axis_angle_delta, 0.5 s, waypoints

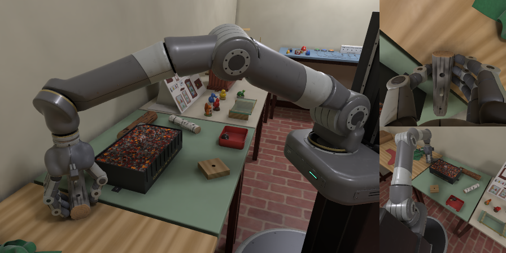R 787 -2 33, 0 -1 -100, 97 23 0, 48, tips 0 -38 176, 30 35 178, 0 34 179, -30 35 178. Base. Camera 618 625 528, -18 -89 -43, -98 19 2

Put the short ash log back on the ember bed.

gripper: 2.7; thumb: 0.0 2.8 -0.9; index: 0.0 -1.7 -0.4; middle: 0.0 -1.7 -0.5; ring: 0.0 -1.7 -0.4
base: 0.0 0.0 0.0
